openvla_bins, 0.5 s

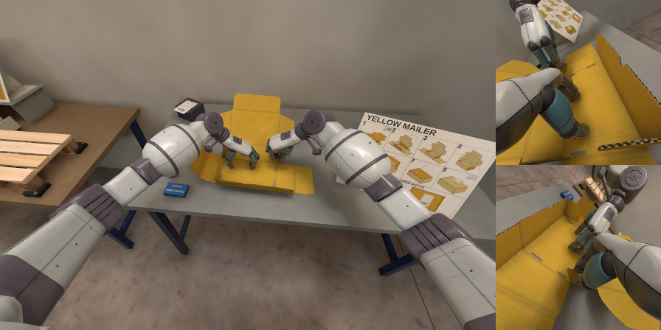R 131 -34 864, 2 48 88, -99 -10 8, 0, tips 19 48 153, 29 66 154, 6 66 155. L -28 3 890, 0 66 75, -100 3 -2, 70, tips 21 -13 153, 31 -104 154, 6 -103 154. Base. Head 3 49. Camera 1497, 0 -65 -76

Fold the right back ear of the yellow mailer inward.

126 154 127 182 134 125 0 129 128 128 128 128 128 128 128 128 128 128 128 128 128 128 159 128 128 128 128 128 128 128 128 128 128 128 128 128 128
